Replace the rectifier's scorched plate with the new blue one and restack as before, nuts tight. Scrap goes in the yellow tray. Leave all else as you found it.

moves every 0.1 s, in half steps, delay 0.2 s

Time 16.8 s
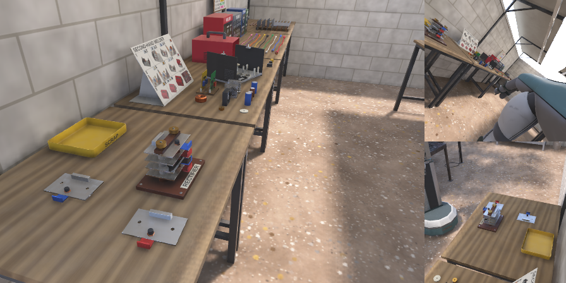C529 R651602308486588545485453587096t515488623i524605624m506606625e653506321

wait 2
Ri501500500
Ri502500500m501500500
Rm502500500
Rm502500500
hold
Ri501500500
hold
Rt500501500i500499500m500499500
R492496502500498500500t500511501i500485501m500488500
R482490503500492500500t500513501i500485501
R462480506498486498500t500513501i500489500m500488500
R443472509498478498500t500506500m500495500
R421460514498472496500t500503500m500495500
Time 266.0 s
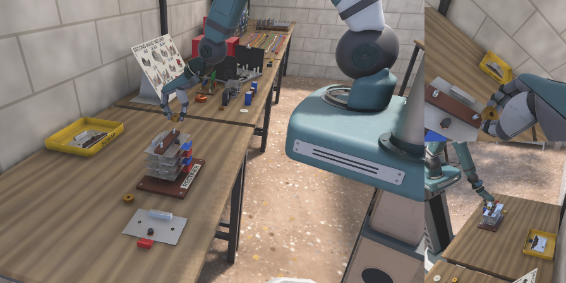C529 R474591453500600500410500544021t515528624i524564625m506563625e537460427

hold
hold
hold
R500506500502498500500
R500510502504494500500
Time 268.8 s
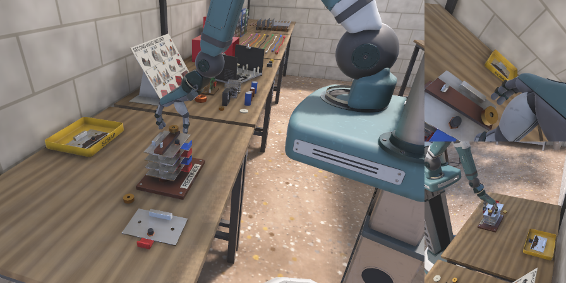C529 R473600452501600502409500541068t515505624i524588625m507589625e530465429

hold
R498500502500500498500
R489504512494504490500
R479508519487506481500
R469510517487506479500
R466508508491500482500
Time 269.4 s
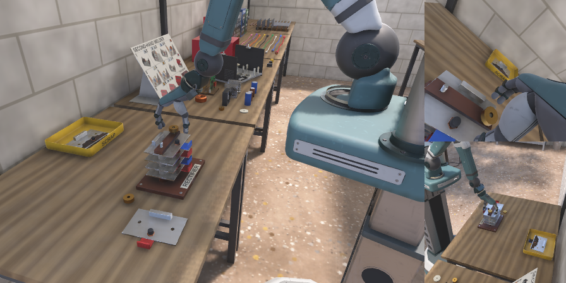C529 R472600453503600500409503541070t515504624i524589625m507589625e530466430

R468504494494496490500
R471500485498494496500
R469498488t502505500
R468498498t502507501
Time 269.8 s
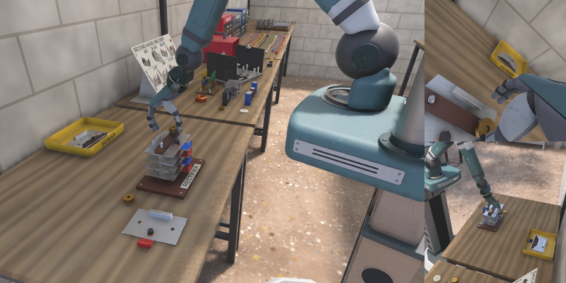C529 R466602455516598493411518541074t513500624i524589625m507589625e526469431

R474498509t501509501
R481498517t498509501
R491500524502502500500t496509500
R501500528500504500500t492508500
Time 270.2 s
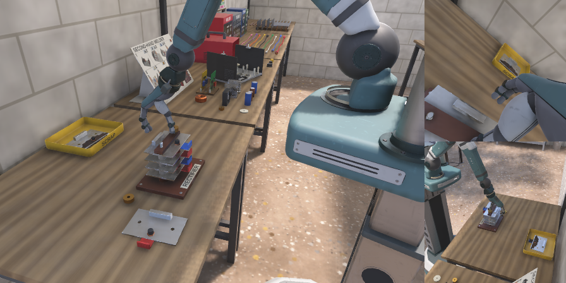C529 R461602453516598492410518540074t519500624i524589625m507589625e524471430

R513500529500506500500
R523502523502504502500t487503500
R529504511502502502500t485496499
R532502500500502500500t489492499
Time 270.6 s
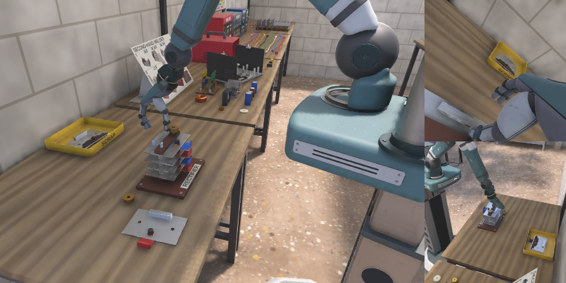C529 R460601459516598492412518543061t524513625i524589625m507589625e524472432

R527502489500500500500t493488499
R521502483500498500500t498487500
R507500478500496500500t502491500
R497500474500494500500t504494500
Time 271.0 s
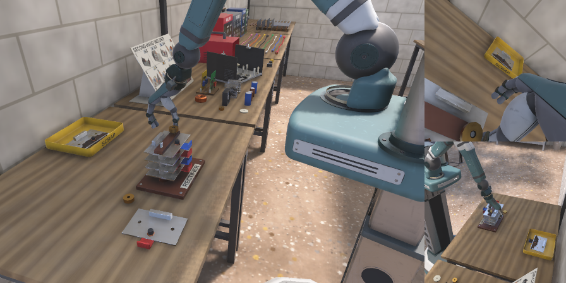C529 R466602460516598492413518545064t508510624i524589625m507589625e526470433

R485500475500492500500t505497500
R479500479500494500500t507500501
R473500487500496500500t508502501
R468498496t508506501
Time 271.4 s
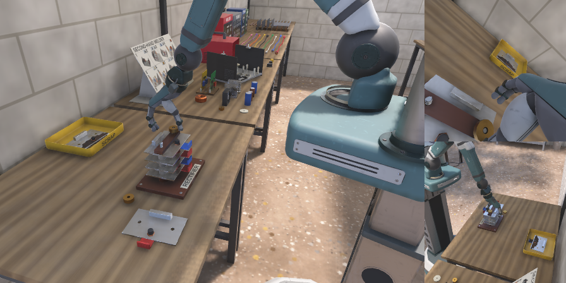C529 R466602455516598493411518541075t507499623i524589625m507589625e526470431

R472500509t505508501
R479500517t501510501
R491500524500504500500t498510501
R501500528500506502500t495509500
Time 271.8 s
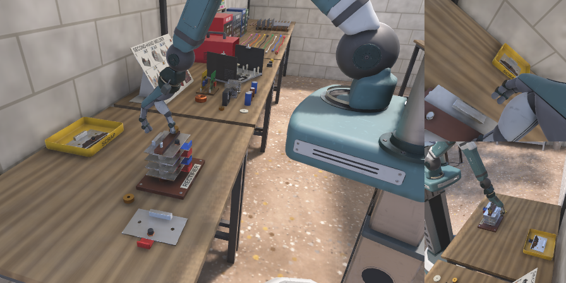C529 R461602453516598493410518540077t519498624i524589625m507589625e524471430

R515500529500506500500t491506500
R523502523500504500500
R529502513500504500500t487496500
R532502502t489491500
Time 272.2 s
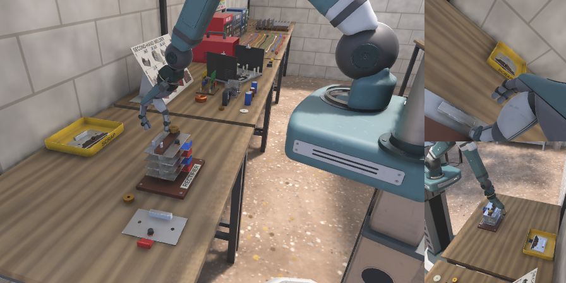C529 R460601458516598492412518543062t525512624i524589625m507589625e524472432

R528502491t492486500
R523502483500498500500t497485499
R509502476500496500500t502487499
R499502474500494500500t505490499
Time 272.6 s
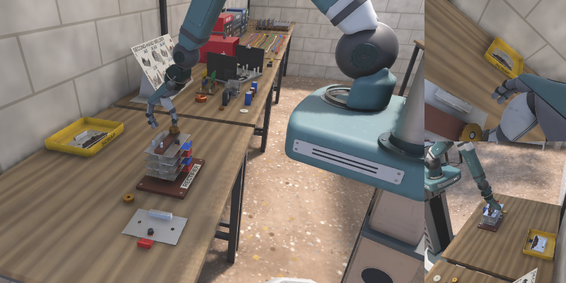C529 R465602460515598492412518545062t508512624i524589625m507589625e526470433

R487500475500494500500t506495500
R479500479500494500500t507499501
R473500487500494500500t506502501
R470500495t506505501
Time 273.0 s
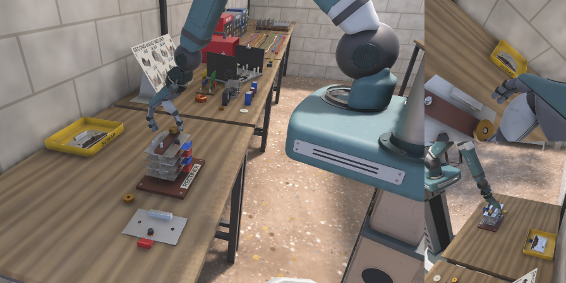C529 R466602455516598493411518542077t510497623i524589625m507589625e526470431

R474500507t504508501
R481500517500502500500t500509501
R493500526500504500500t498510501
R503500528500506500500t495510500
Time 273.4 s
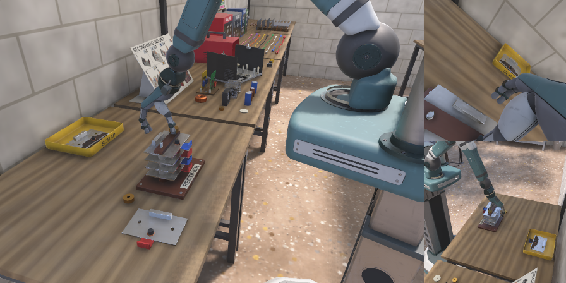C529 R461602453516598493410518539078t519497624i524589625m507589625e524471430

R513500529500506500500t491509500
R521502525500504500500t486505500
R529502517500504500500t483499500
R532502506t485492500
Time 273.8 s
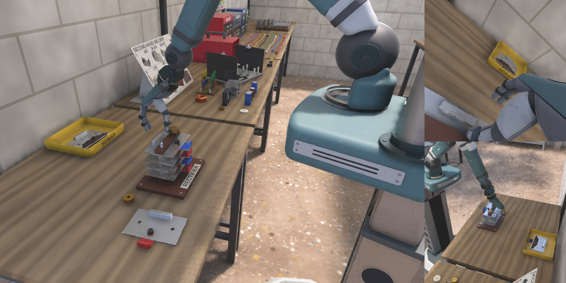C529 R460602458516598492412518543064t529510624i524589625m507589625e524472432

R522502495t491488500
Rt496487499
Rt500491499
Rt502494500
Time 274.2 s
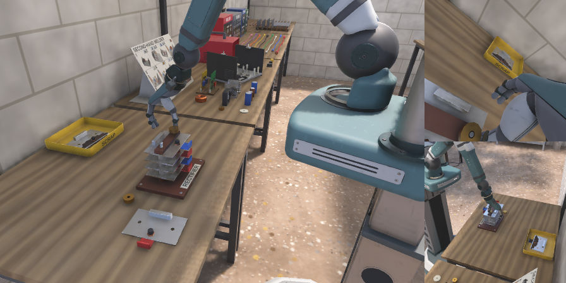C529 R465602460516598492413518545065t509509624i524589625m507589625e526471434

R502500500t504497500
R506500492t505499500
R511500487500498500500t505500500
R505500478500496500500t506501501
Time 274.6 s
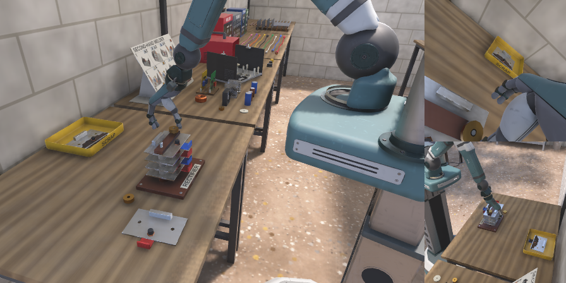C529 R466602460516598492412518545073t509501624i524589625m507589625e526471433

R497500474500494500500t505502501
R485500475500494500500t505503501
R477500479500494500500t506505501
R473500487t506507501
